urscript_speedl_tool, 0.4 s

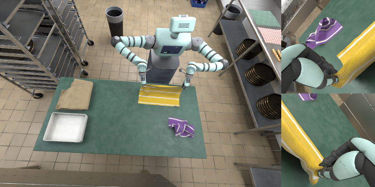R 90 1000 565, 0 100 8, 11 8 -99, 0, tips 12 32 105, 18 43 106, 4 41 106. L 458 990 552, 0 100 8, 3 -8 100, 0, tips 13 -32 105, 18 -43 106, 5 -42 105. Base. Camera 1147, 6 90 43, 100 -7 0

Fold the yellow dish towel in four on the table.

speedl(in_tool([0.005, -0.036, 0.037, 0.07, 0.00, 0.04]), a=5) # right
rq_move(255) # right
set_thumb([0.000, 0.000, 0.000]) # right
set_index([0.000, 0.000, 0.000]) # right
set_middle([0.000, 0.000, 0.000]) # right
speedl(in_tool([0.000, 0.037, 0.044, -0.07, 0.00, 0.00]), a=5) # left
rq_move(254) # left
set_thumb([0.000, 0.000, 0.000]) # left
set_index([0.000, 0.000, 0.000]) # left
set_middle([0.000, 0.000, 0.000]) # left
set_base([0.000, 0.000, 0.000])
